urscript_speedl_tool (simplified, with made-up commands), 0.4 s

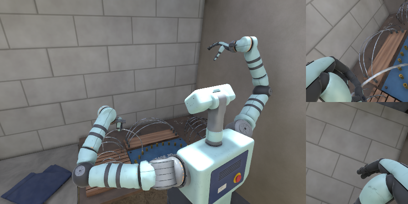R 362 139 1058, -62 70 35, -17 -55 82, 81, tips 13 -10 103, 18 89 104, 3 90 105. L -193 553 846, 12 99 8, -4 8 -100, 0, tips 14 -33 90, 16 -43 91, 5 -38 53. Base. Camera 827, 0 40 92, 100 0 0

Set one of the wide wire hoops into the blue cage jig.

right: speedl(in_tool([-0.001, 0.000, 0.000, 0.00, 0.00, 0.00]), a=5)
right: rq_move(0)
right: set_thumb([0.000, 0.000, 0.000])
right: set_index([0.000, 0.000, 0.000])
right: set_middle([0.000, 0.000, 0.000])
left: speedl(in_tool([0.202, -0.098, 0.009, -0.09, 0.07, 0.72]), a=5)
left: rq_move(255)
left: set_thumb([0.000, 0.000, 0.000])
left: set_index([0.000, 0.000, 0.000])
left: set_middle([0.000, 0.000, 0.000])
set_base([0.000, 0.000, 0.000])
